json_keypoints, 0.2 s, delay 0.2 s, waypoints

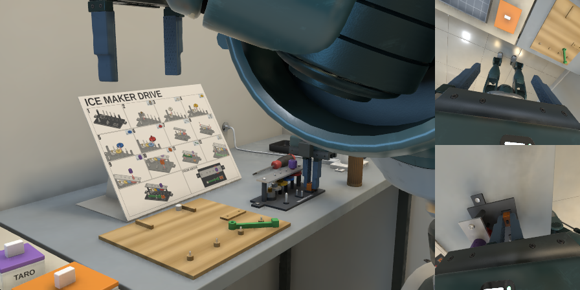R 355 -595 879, 1 -1 -100, -98 18 -1, 13. L 346 66 1200, 0 0 -100, 0 -100 0, 110. Base. Camera -16 507 1226, 50 -84 -21, -86 -51 -1
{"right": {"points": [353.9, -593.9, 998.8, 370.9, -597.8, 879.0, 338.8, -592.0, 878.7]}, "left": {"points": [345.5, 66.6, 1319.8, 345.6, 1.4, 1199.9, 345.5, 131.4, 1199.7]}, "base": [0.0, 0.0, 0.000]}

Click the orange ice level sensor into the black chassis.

{"right": {"points": [354.1, -594.0, 984.8, 364.8, -596.7, 864.9, 344.9, -593.2, 864.7]}, "left": {"points": [346.4, 65.4, 1319.4, 346.4, 0.4, 1199.5, 346.3, 130.4, 1199.4]}, "base": [-0.6, -0.2, 0.000]}
